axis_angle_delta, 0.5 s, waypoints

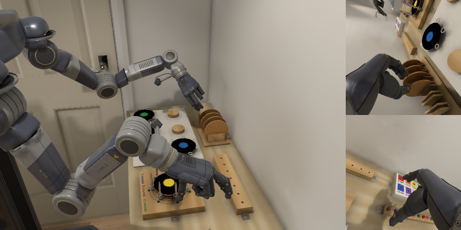R 540 -336 178, 20 -5 -98, 95 -22 21, 96, tips 15 -12 123, 24 104 125, 6 106 126, -10 41 66, -21 39 60. L 657 201 128, 56 -17 -81, 9 99 -14, 17, tips 15 -30 124, 24 -62 125, 6 -62 125, -10 -40 66, -21 -39 59. Base. Camera 402 -830 704, 12 86 -50, 99 -15 -3

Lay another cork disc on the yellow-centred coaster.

right position: 0.0 -0.1 0.0; thumb: 0.0 0.0 0.0; index: 0.0 0.1 -0.1; middle: 0.0 0.0 0.0; ring: 0.0 0.0 0.0; little: 0.0 0.0 0.0
left position: 0.6 0.1 -0.8; rotation: 0.49 -0.63 0.60 0.2; gripper: 0.8; thumb: 0.0 -0.7 -0.1; index: 0.0 0.2 -0.1; middle: 0.0 0.4 -0.1; ring: 0.0 -0.1 -0.3; little: 0.0 -0.1 -0.2
base: 0.0 0.0 0.0
